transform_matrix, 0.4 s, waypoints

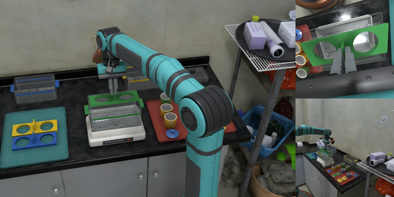R 456 396 956, -18 -8 -98, -39 92 0, 5. Base. Camera -653 77 1893, 75 12 -65, 18 -98 2
matrix: -0.904 -0.388 -0.181 0.456 -0.380 0.922 -0.077 0.396 0.197 -0.001 -0.980 0.956; gripper: 0.005
base: 0.000 0.000 0.000

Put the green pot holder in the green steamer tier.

matrix: -0.909 -0.388 -0.152 0.459 -0.383 0.922 -0.064 0.398 0.165 0.000 -0.986 0.929; gripper: 0.000
